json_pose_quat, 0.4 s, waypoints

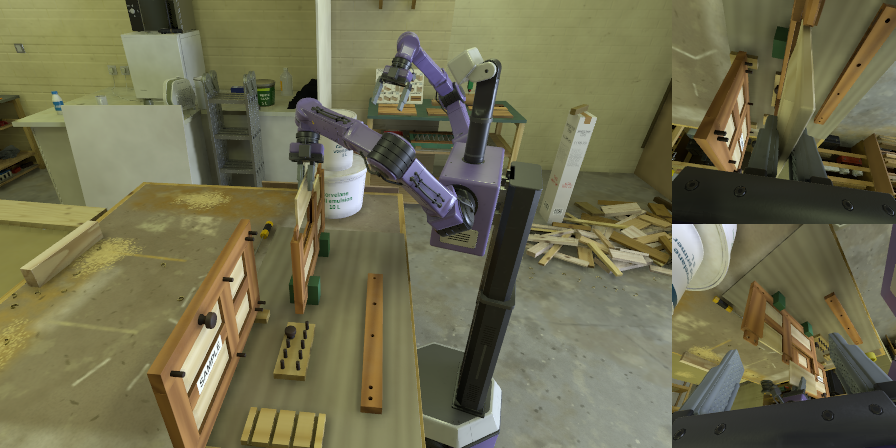R 378 -137 512, 17 46 -87, -97 21 -8, 94. L 482 323 370, -14 48 -87, -96 -28 0, 17. Base. Camera 4 1259 866, 33 -80 -51, -93 -38 0
{"right": {"position": [0.378, -0.137, 0.512], "rotation": [0.220, -0.616, 0.746, 0.125], "gripper": 0.094}, "left": {"position": [0.482, 0.323, 0.370], "rotation": [0.155, -0.774, 0.579, 0.204], "gripper": 0.017}, "base": [0.000, 0.000, 0.000]}

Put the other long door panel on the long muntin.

{"right": {"position": [0.377, -0.137, 0.512]}, "left": {"position": [0.482, 0.323, 0.358], "rotation": [0.156, -0.774, 0.579, 0.204], "gripper": 0.000}}
